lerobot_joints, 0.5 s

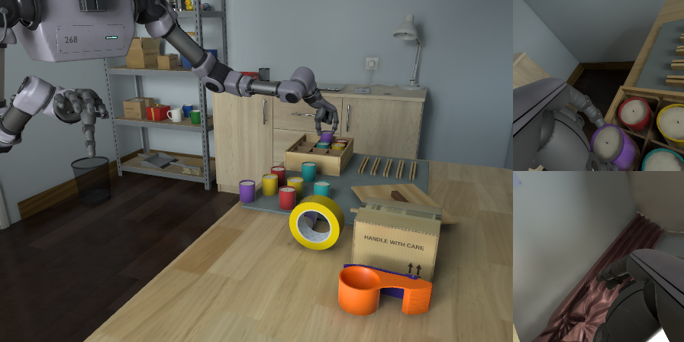R joints -17 9 140 146 36 -149, 475 -245 295, 80 -29 -53, 53 -7 84, 96, tips 15 -12 123, 26 105 124, 5 106 125, -16 106 122, -40 102 103. L joints 8 43 75 9 -70 68, 450 673 99, 1 -1 -100, -33 -94 1, 25, tips 14 -19 124, 23 -73 126, 5 -45 63, -12 -43 56, -28 -41 51. Torso joints 459. Base. Camera 1226 -632 496, -61 71 -35, 76 65 -2
{"right_j1.pos": -17.1, "right_j2.pos": 9.0, "right_j3.pos": 140.3, "right_j4.pos": 145.8, "right_j5.pos": 35.9, "right_j6.pos": -149.2, "right_grip.pos": 100, "right_thumb_x.pos": 15.0, "right_thumb_y.pos": -12.0, "right_thumb_z.pos": 123.1, "right_index_x.pos": 25.9, "right_index_y.pos": 105.4, "right_index_z.pos": 124.4, "right_middle_x.pos": 5.0, "right_middle_y.pos": 106.3, "right_middle_z.pos": 125.3, "right_ring_x.pos": -16.1, "right_ring_y.pos": 106.2, "right_ring_z.pos": 121.7, "right_little_x.pos": -39.7, "right_little_y.pos": 102.0, "right_little_z.pos": 103.2, "left_j1.pos": 8.4, "left_j2.pos": 42.8, "left_j3.pos": 75.2, "left_j4.pos": 9.1, "left_j5.pos": -70.3, "left_j6.pos": 67.9, "left_grip.pos": 26, "left_thumb_x.pos": 14.3, "left_thumb_y.pos": -18.7, "left_thumb_z.pos": 124.5, "left_index_x.pos": 22.8, "left_index_y.pos": -72.6, "left_index_z.pos": 125.5, "left_middle_x.pos": 5.0, "left_middle_y.pos": -44.6, "left_middle_z.pos": 62.7, "left_ring_x.pos": -11.8, "left_ring_y.pos": -42.6, "left_ring_z.pos": 55.8, "left_little_x.pos": -27.8, "left_little_y.pos": -40.5, "left_little_z.pos": 50.9, "t1.pos": 459.3, "forward.pos": 0.0, "left.pos": 0.0, "turn_left.pos": 0.0}

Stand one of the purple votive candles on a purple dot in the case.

{"right_j1.pos": -17.1, "right_j2.pos": 9.0, "right_j3.pos": 140.3, "right_j4.pos": 145.9, "right_j5.pos": 35.9, "right_j6.pos": -149.3, "right_grip.pos": 100, "right_thumb_x.pos": 15.0, "right_thumb_y.pos": -12.0, "right_thumb_z.pos": 123.1, "right_index_x.pos": 25.9, "right_index_y.pos": 105.4, "right_index_z.pos": 124.4, "right_middle_x.pos": 5.0, "right_middle_y.pos": 106.3, "right_middle_z.pos": 125.3, "right_ring_x.pos": -16.1, "right_ring_y.pos": 106.2, "right_ring_z.pos": 121.8, "right_little_x.pos": -39.7, "right_little_y.pos": 102.0, "right_little_z.pos": 103.2, "left_j1.pos": 9.3, "left_j2.pos": 40.3, "left_j3.pos": 70.8, "left_j4.pos": 6.6, "left_j5.pos": -66.4, "left_j6.pos": 67.6, "left_grip.pos": 10, "left_thumb_x.pos": 17.7, "left_thumb_y.pos": -37.8, "left_thumb_z.pos": 121.1, "left_index_x.pos": 20.8, "left_index_y.pos": -53.7, "left_index_z.pos": 120.5, "left_middle_x.pos": 5.0, "left_middle_y.pos": -44.6, "left_middle_z.pos": 62.7, "left_ring_x.pos": -11.6, "left_ring_y.pos": -42.7, "left_ring_z.pos": 55.7, "left_little_x.pos": -27.7, "left_little_y.pos": -40.7, "left_little_z.pos": 50.9, "t1.pos": 459.4, "forward.pos": 0.0, "left.pos": 0.0, "turn_left.pos": 0.0}
